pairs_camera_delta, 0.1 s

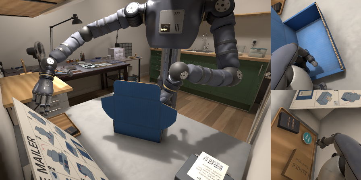R -433 86 645, -28 94 20, 47 31 -83, 96, tips 15 -12 123, 24 104 125, 6 106 125, -10 40 66, -22 39 60. L 126 116 625, 29 88 38, 95 -22 -23, 25, tips 15 -19 124, 15 -75 125, 6 -43 74, -10 -40 66, -21 -39 59. Base. Camera 440, 0 -92 -39

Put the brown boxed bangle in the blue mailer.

R: position x=-18 y=+16 z=-4 rotation rx=+1.2 ry=-3.3 rz=+0.1 thumb thumb_x=+0 thumb_y=+0 thumb_z=+0 index index_x=+0 index_y=+2 index_z=-1 middle middle_x=+0 middle_y=+0 middle_z=+0 ring ring_x=+0 ring_y=+0 ring_z=+0 little little_x=+0 little_y=+0 little_z=-1 | L: position x=+12 y=-23 z=-12 rotation rx=+0.7 ry=-1.6 rz=+6.3 grip=+9 thumb thumb_x=+0 thumb_y=+6 thumb_z=+0 index index_x=+0 index_y=-6 index_z=+0 middle middle_x=+0 middle_y=+0 middle_z=+0 ring ring_x=+0 ring_y=+0 ring_z=+0 little little_x=+0 little_y=+0 little_z=+0 | base forward=+0 left=+0 turn_left=+0.0
